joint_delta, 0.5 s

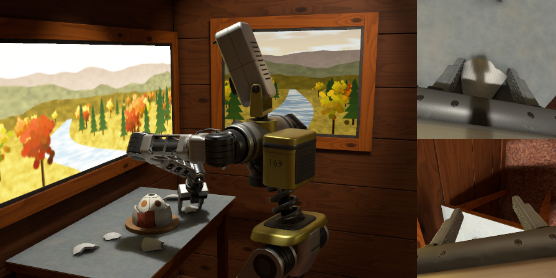R joints 38 68 -35 105 -122 67 -89, 521 -379 126, 57 1 -82, -73 -46 -51, 83. L joints 88 10 -120 107 -143 53 88, 416 -66 18, 47 -33 -82, -58 -81 0, 73. Torso joints 355. Base. Camera -762 1296 631, 61 -77 -18, -79 -62 -1

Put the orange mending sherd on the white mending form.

L517506513517519513497490 B500500500
